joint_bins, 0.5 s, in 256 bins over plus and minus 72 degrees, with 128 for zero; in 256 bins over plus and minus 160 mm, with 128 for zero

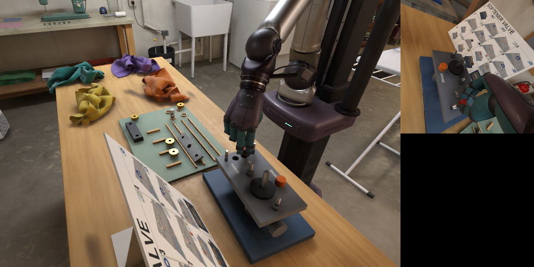R joints -20 11 5 106 17 29 -28, 484 241 119, 0 0 -100, 76 64 0, 6, tips 15 34 125, 24 57 126, 6 54 125, -10 42 58, -21 41 52. Torso joints 543. Base. Camera 793 585 492, -38 -71 -59, -89 46 1

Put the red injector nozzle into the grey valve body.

129 128 129 130 131 124 125 0 128 128 128 128 128 128 128 128 128 128 128 128 128 128 128 128 128 128 128
